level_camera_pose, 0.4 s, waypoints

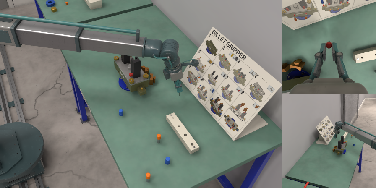R 174 949 936, 25 97 6, 22 0 -98, 15. Base. Camera 1027, 0 73 69, 100 0 0
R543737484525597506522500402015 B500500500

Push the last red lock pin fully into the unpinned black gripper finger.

R540708485528596508511505401008
